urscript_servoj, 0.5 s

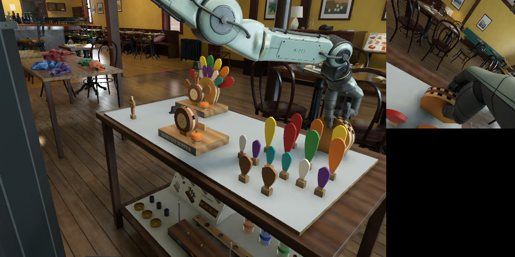R joints -16 50 34 14 -49 -24, 817 276 124, 0 0 -100, 83 56 0, 26, tips 20 32 148, 31 77 150, 8 78 149, -13 48 75. Torso joints 659. Base. Camera 370 -538 420, -2 93 -38, 100 2 1
servoj([-0.2868, 0.8774, 0.5975, 0.2456, -0.8635, -0.4149])
rq_move(197)
set_thumb([0.020, 0.032, 0.148])
set_index([0.031, 0.077, 0.150])
set_middle([0.008, 0.078, 0.149])
set_ring([-0.013, 0.048, 0.075])
set_torso([0.659])
set_base([0.000, 0.000, 0.0000])

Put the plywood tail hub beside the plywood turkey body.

servoj([-0.3031, 0.7772, 0.9937, 0.1991, -1.1489, -0.3295])
rq_move(229)
set_thumb([0.023, 0.061, 0.139])
set_index([0.029, 0.060, 0.145])
set_middle([0.007, 0.064, 0.144])
set_ring([-0.013, 0.050, 0.069])
set_base([0.000, 0.000, -0.0003])
